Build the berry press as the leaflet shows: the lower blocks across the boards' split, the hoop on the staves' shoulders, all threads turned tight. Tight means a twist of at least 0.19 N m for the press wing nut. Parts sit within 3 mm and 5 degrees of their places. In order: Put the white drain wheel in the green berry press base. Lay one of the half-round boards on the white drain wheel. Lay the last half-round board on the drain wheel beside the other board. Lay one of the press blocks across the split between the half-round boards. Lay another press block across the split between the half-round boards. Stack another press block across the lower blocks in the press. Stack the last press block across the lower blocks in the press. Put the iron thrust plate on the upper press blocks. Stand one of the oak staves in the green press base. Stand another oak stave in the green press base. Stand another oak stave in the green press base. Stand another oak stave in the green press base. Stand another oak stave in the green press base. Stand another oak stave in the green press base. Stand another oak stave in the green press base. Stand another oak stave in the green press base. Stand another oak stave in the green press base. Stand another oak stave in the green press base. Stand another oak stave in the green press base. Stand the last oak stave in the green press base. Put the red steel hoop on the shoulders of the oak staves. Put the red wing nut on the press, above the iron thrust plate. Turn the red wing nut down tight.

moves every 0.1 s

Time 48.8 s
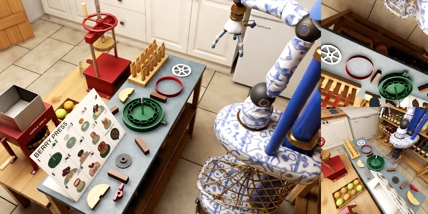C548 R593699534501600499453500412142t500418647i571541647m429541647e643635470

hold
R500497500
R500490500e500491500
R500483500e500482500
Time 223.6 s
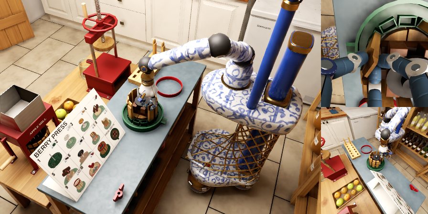C548 R496757483506600492439510579012t500481647i510506646m490506646e564658476

Rt500495499
Rt500498500i507503501m493504501
R500491500i505502501m495503501
R500472500t500499500i505502501m495502501
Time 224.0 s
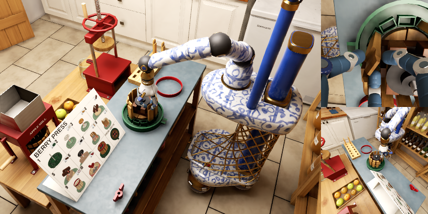C548 R495753483506600492439510579026t500477647i518510646m482511647e565658476

R501458507
R503454519m498501500
R503460534500498499500e506481517
R505474550500495499500e500485520
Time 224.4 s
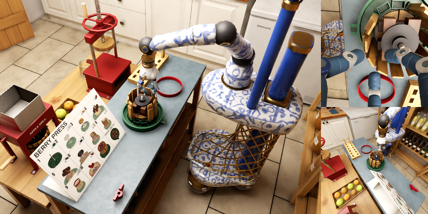C548 R496735493506600492437510577032t500476647i521512647m480512647e569649483

R506489560501493499500
R507499564501493499500
R508504565501493500500
R508507565501492500500e486498524
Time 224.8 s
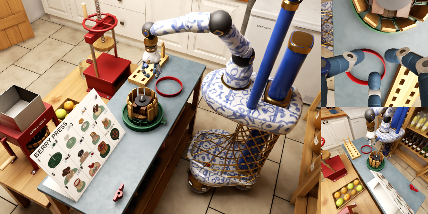C548 R499735522506600493429510570032t500476647i521512647m480512647e565644494

R509508565501491499500e483502523
R509508564501491499500e483502526
R510508564501492500500e483503528
R511508564501492500500e483505530
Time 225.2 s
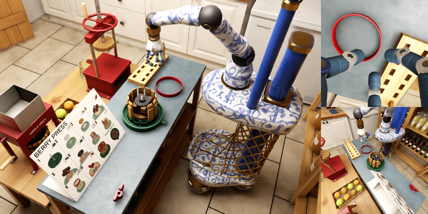C548 R503739550508600494420510560032t500476647i521512647m480512647e558645506

R510507563501492500500e483507532
R510507564501492500500e483509534
R511507564501493500500e484511536
R510506564501493500500e485513538
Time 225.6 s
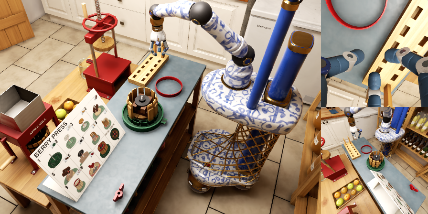C548 R506742579508600495414510550032t500476647i521512647m480512647e550649521

R510506564501494500500e486515541
R509506564e487518543
R508505563501499500500
R507506559
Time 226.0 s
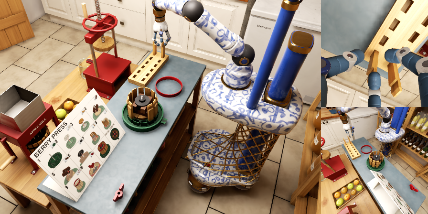C548 R510745607509599495412510546032t500476647i521512647m480512647e544657540

R506508550
R503512536
R501511521
R500505508
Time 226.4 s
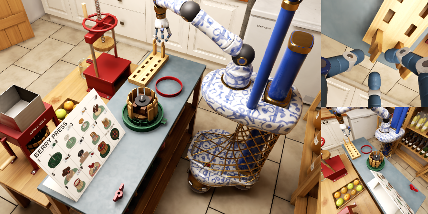C548 R511749621509600495412510546032t500476647i521512647m480512647e543665554

hold
hold
hold
R499512501500499500500t500502500i497499500m502499500
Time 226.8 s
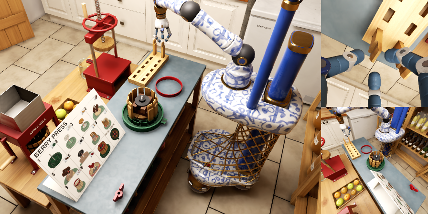C548 R511750621508600496412509546032t500476647i521512647m480512647e543665554

R499524501t500505500i495497500m505497500
R499524501500499499500i495497500e493514502
R500517500t500505500i495497500m505497500e494511501
R500508500500500500500t500505500i495497500m505497500e497505501
